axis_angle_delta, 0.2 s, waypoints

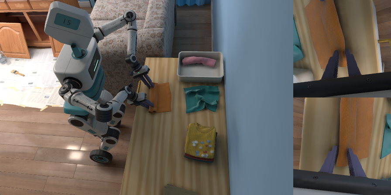R 475 -79 26, 49 22 -84, 86 1 50, 31. L 461 94 26, 49 -22 -84, -86 0 -50, 21. Base. Camera 768 -1082 1493, -18 58 -79, 98 14 -11

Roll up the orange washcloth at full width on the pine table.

right position: 0.0 -0.1 -0.2; rotation: 0.96 0.29 0.00 0.7; gripper: 1.9
left position: 0.0 0.0 -0.2; rotation: -0.63 0.32 0.71 0.7; gripper: 1.8
